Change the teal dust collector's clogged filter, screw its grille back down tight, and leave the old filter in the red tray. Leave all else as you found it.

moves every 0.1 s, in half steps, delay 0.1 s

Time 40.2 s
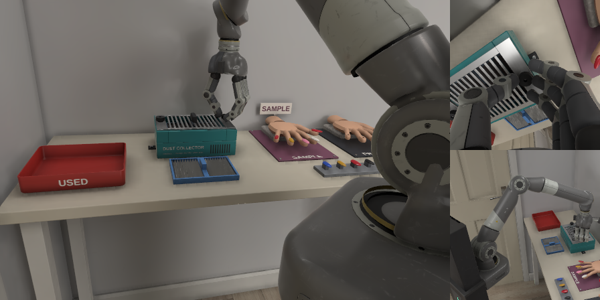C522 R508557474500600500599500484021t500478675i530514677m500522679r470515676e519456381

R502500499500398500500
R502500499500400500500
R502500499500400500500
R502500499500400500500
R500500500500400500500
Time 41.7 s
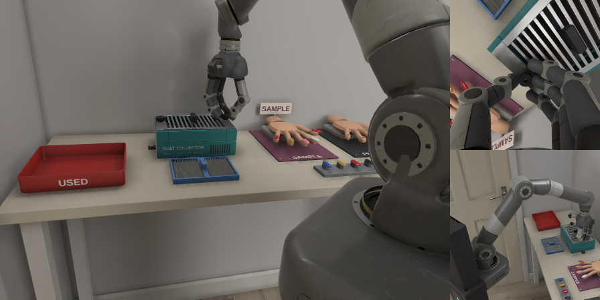C522 R508557474500600501407500537021t500478675i530513676m500522679r470513676e542451388

R499500498500400500500
R499500498500400500500
R499502498497400499500
R499500498497398499500
R499500498500400500500
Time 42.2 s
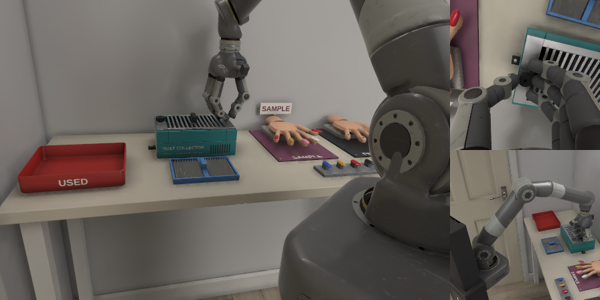C522 R508557474500600500417500444020t500478675i530513676m500522679r470513676e548451391

R499500498500400500500
R499502498500398500500
R499502498500402500500
R501500497500420500500
R501500497498442501500e525508512
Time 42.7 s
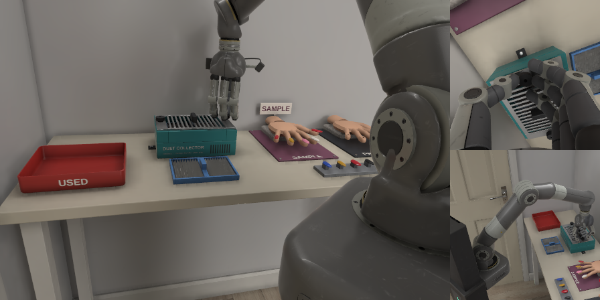C522 R508557474500600500494500400020t500478675i530513676m500522679r470513676e554452393

R501498497498468501500
R502494499
R499488498e508498502
R501484497e510498500
R502484499e509498499
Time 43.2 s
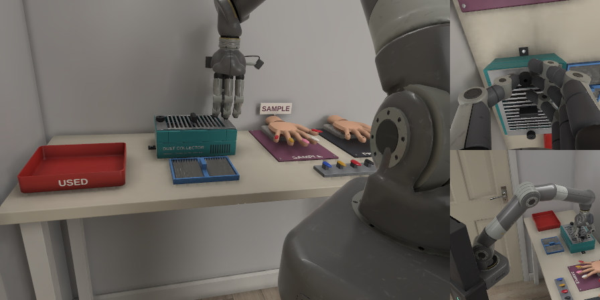C522 R508555474500600500508500400020t500478675i530513676m500522679r470513676e557453394

R500484500e506500498
R501490502e503500501
Re501500502
hold
hold
R500490500500510500500t500507498m500489496
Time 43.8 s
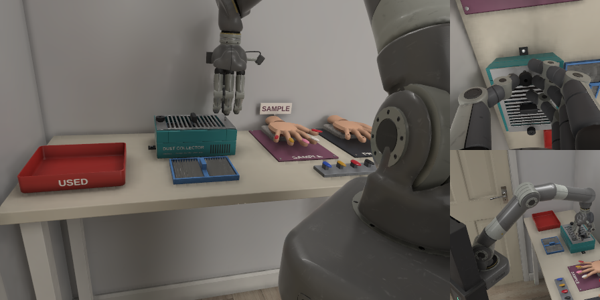C522 R508553474500600500508500400020t500478675i530513676m500522679r470513676e559453394

R503482501500524500500
R509476506499554498500
R519478514499584498500
R526486521500598500500
R532494522502600499500
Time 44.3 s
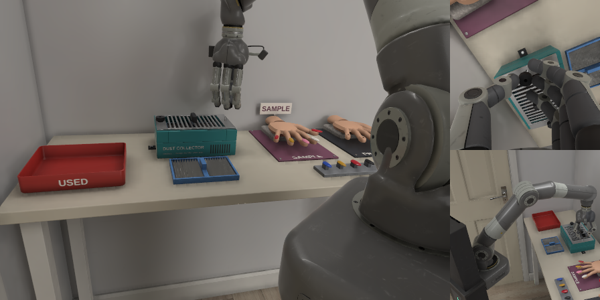C522 R511548475500600499468499405020t500478675i530513676m500522679r470513676e557451393

R532500522501600497500
R529506521500602500500
R529514521500602500500
R530518519500600500500
R526524516500600500500
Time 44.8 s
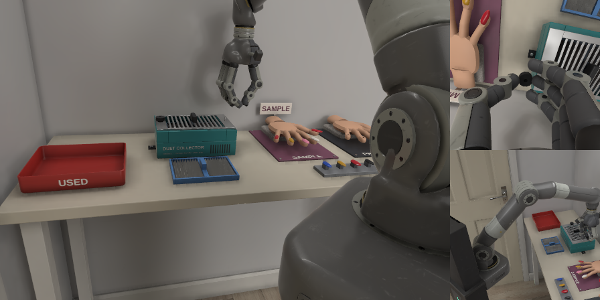C522 R519549481500600499403500474020t500478675i530513676m500522679r470513676e554452393

R522528514500602500500
R518532512502602499500
R514534510502602499500
R510536508500602500500
R506538506500596500500
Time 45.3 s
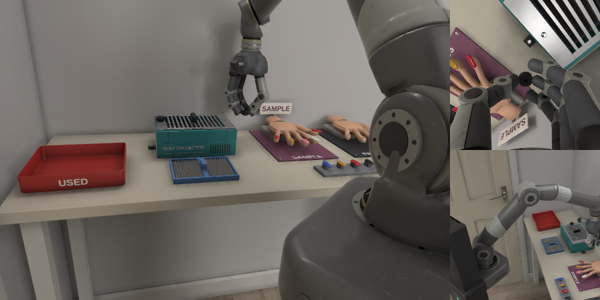C522 R525557485500600500425500566020t500478675i530513677m500522679r470513676e549455395

R504544502500576500500
R502550499500552500500
R500560500500526500500e497518517
R500560500e502520518
R500546500
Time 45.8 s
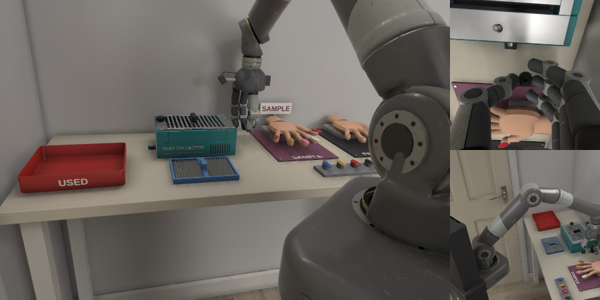C522 R526572486500600499477501597020t500478675i530513677m500522679r470513676e545461400

R500526500
R499514498
R500508500
R500504500
hold
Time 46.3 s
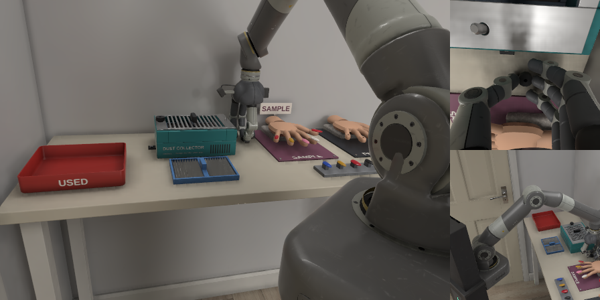C522 R526578486499600500477500597020t500478675i530513677m500522679r470513676e545463401

hold
Rt500503499m500494498
R500500500500498500500t500499500m500499500
Rt500498500i500502500m500501500r500502500
R500498500500502500500t500497500i500503500m500503500r500503500
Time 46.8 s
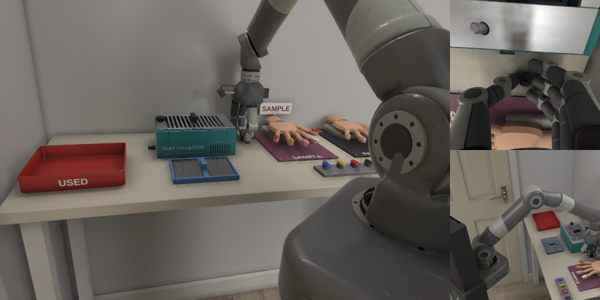C522 R526579486499600500476500597022t500477676i530513677m500522679r470513676e545463401

R500488500t500497500i500505500m500504500r500505500
R499476498t500493500i500512501m500507500r500511501
R500454500t500494500i500512501m500505499r500511501
R500436500500504500500m500503499r500509501
R496424498500532500500i500505501r500505501
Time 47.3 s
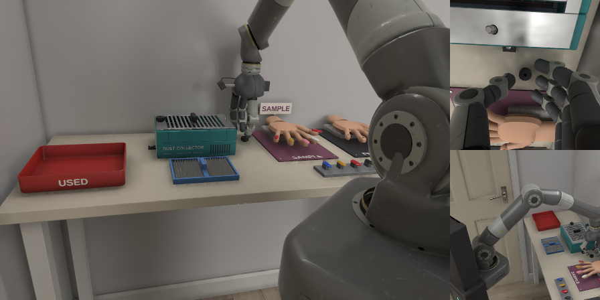C522 R526569486499600500478500598036t500470676i530526677m500529678r470526677e545459398

R489420495499562498500
R473424492499582498500m500499500
R459430486499594498500r500501500
R448440480499596498500
R441452477500594500500
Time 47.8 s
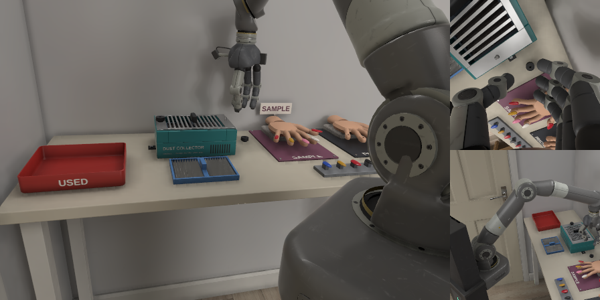C522 R519550483500600500546500589036t500469676i530528678m500529678r470528678e540454391

R436462476500594500500
R432470471499594498500
R428478472499592498500
R424482477500594500500
R425488478500592500500
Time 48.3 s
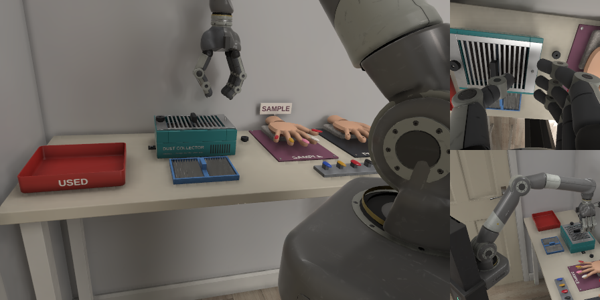C522 R500541476500600500598500519036t500469676i530528678m500528678r470528678e528453383

R428492476500590500500
R427498474500590500500
R427504474500590500500
R427510474500590500500
R430516475500592500500
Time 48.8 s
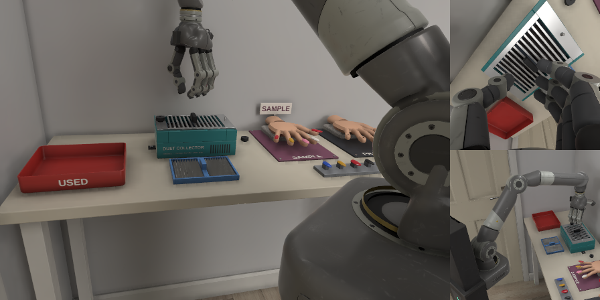C522 R477541468500600500571500430036t500469676i530528678m500528678r470528678e511459376

R430522475500592500500
R436536476500594500500e454532485
R446546481500588500500
R469548490500564500500e456538484
R487548495500542500500e444552478
